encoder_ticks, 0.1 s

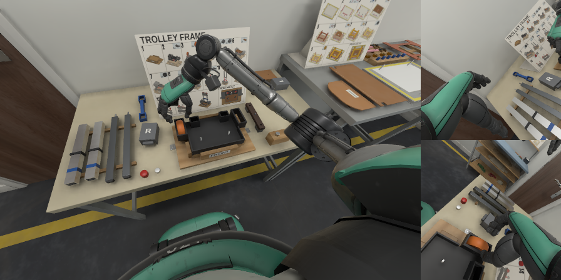R joints 59 30 -44 99 80 -85 -37, 483 -33 889, -1 0 -100, 2 100 0, 40, tips 15 19 124, 24 74 125, 6 74 125, -10 40 66, -22 39 60. L joints 13 67 28 123 85 -76 1, 467 329 1062, 23 -11 -97, -87 41 -26, 96, tips 15 12 123, 21 -106 124, 4 -106 125, -13 -107 122, -28 -104 102. Torso joints 208. Base. Head -17 47. Camera 146 -24 1243, 51 -20 -83, -29 -95 5
2720,2384,1545,3170,2960,1078,1624,40,15,19,124,24,74,125,6,74,125,-10,40,66,-22,39,60,2199,2812,2363,3444,3012,1181,2057,96,15,12,123,21,-106,124,4,-106,125,-13,-107,122,-28,-104,102,208,0,0,2048,1851,2587

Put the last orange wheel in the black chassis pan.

2714,2398,1551,3182,2964,1077,1620,40,15,19,125,24,74,125,6,74,125,-10,40,66,-22,40,59,2199,2812,2363,3444,3012,1181,2057,96,15,12,123,21,-106,124,4,-106,125,-13,-107,122,-28,-104,102,208,0,0,2048,1851,2587
